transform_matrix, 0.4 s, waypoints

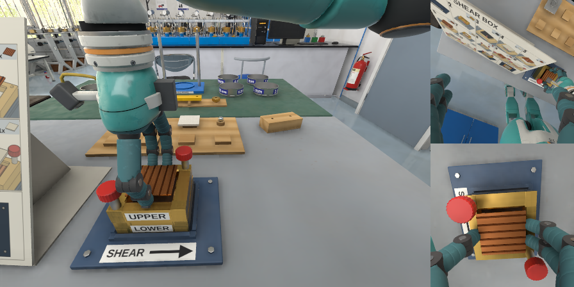R 401 -39 78, 0 0 -100, 91 -41 0, 55, tips 0 -36 145, 12 36 147, -12 36 147. L 504 206 425, 0 0 -100, 0 -100 0, 126, tips 0 75 145, 12 -74 147, -12 -74 147. Base. Head -25 33. Camera 189 -38 258, 76 -35 -54, -42 -91 0
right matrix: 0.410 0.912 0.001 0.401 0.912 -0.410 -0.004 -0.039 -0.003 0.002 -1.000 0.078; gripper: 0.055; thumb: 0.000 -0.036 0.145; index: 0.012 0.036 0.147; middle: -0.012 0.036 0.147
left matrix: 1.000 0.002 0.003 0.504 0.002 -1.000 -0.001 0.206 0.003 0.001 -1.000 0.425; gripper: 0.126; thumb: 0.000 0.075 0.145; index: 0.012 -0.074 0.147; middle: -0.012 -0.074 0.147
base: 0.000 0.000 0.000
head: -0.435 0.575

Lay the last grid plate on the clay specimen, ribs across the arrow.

right gripper: 0.058; thumb: 0.000 -0.039 0.146; index: 0.012 0.038 0.147; middle: -0.012 0.038 0.147
